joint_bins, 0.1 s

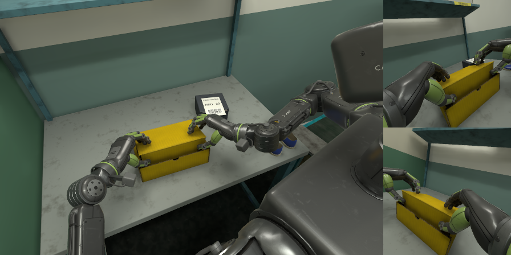R joints 63 39 -93 136 -12 -73 111, 425 3 118, 45 52 -73, 85 -1 53, 41, tips 15 16 124, 21 71 125, 4 73 126, -13 90 121, -27 69 109. L joints 15 47 -13 111 95 -46 -15, 469 158 116, 13 -67 -73, -73 43 -53, 45, tips 16 -15 125, 21 -75 125, 4 -74 126, -12 -82 122, -27 -70 109. Torso joints 359. Base. Camera 37 305 657, 57 -42 -71, -59 -81 1

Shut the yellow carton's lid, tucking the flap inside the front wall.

132 122 132 128 146 115 123 105 127 127 128 128 128 128 128 128 128 128 128 128 128 128 128 135 133 120 134 110 126 151 111 128 130 128 128 126 128 128 125 128 128 127 128 128 125 128 128 128 128 128
